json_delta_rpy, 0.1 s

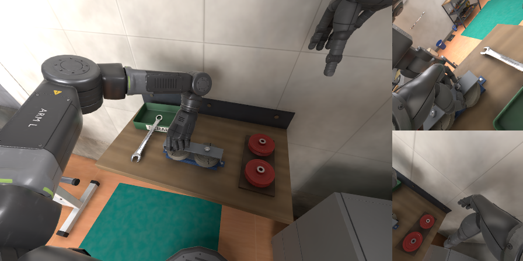R 473 -161 1263, 0 0 -100, 100 0 0, 96, tips 15 -12 123, 21 106 124, 4 106 125, -13 107 122, -28 104 102. L 427 154 941, -1 -1 -100, 96 -28 -1, 15, tips 17 -26 106, 17 -68 107, 6 -43 74, -10 -40 66, -21 -39 59. Base. Head 14 46. Camera 82 -3 1415, 66 18 -73, 24 -97 -2

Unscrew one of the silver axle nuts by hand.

{"left": {"position": {"x": 0.2, "y": 0.5, "z": -0.1}, "rotation": {"roll": 0.0, "pitch": 0.0, "yaw": -0.2}}}
